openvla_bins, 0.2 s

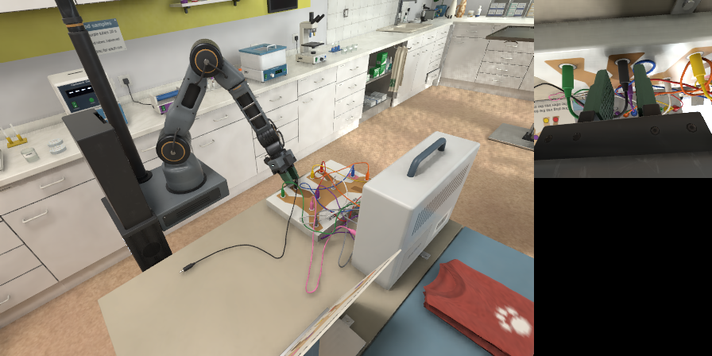R 95 3 1057, 49 85 20, 63 -50 59, 26. Base. Camera 699, -8 -81 -58

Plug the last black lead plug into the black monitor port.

120 99 113 128 128 128 72 128 128 128
